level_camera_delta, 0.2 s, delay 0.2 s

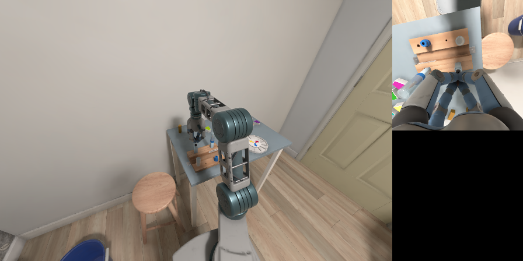R 0 520 597, 0 100 0, -86 0 51, 3, tips 0 -10 158, 12 0 157, 0 11 158, -10 0 158. Base. Camera 671, 0 60 80, 100 0 0

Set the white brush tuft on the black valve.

R500515500500500500497t500505497i495501498m502491495r507501497
